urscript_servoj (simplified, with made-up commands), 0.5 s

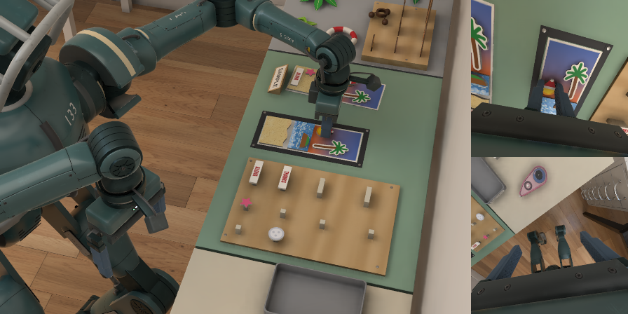R joints 138 24 -105 88 -47 98 -119, 407 -87 259, 0 0 -100, 0 -100 0, 110. L joints 77 84 -72 93 -91 96 -149, 398 508 14, -1 -1 -100, 38 -92 0, 21. Torso joints 252. Base. Camera 972 -547 1234, -41 53 -74, 80 60 -2
right: servoj([2.4021, 0.4187, -1.8392, 1.5312, -0.8275, 1.7092, -2.0821])
right: rq_move(0)
left: servoj([1.3421, 1.4647, -1.2553, 1.6228, -1.5824, 1.6698, -2.5951])
left: rq_move(206)
set_torso([0.252])
set_base([0.000, 0.000, 0.0000])

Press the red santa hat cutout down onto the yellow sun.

left: servoj([1.3444, 1.4643, -1.2521, 1.6227, -1.5820, 1.6753, -2.5947])
left: rq_move(171)
set_base([0.000, 0.000, -0.0002])
